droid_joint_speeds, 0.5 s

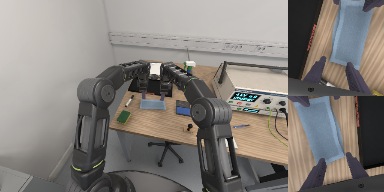R joints -25 55 -3 56 -20 68 -67, 659 11 100, 18 1 -98, 98 10 18, 48. L joints -15 40 -6 74 -21 62 -66, 646 145 101, 18 2 -98, -98 -10 -18, 48. Torso joints 518. Camera 54 18 680, 70 15 -70, 21 -98 0

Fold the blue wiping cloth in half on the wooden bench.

[-0.02, -0.15, 0.04, 0.13, 0.07, 0.26, 0.01, 0.53, -0.02, -0.14, 0.04, 0.10, 0.08, 0.27, 0.00, 0.53, 0.000]
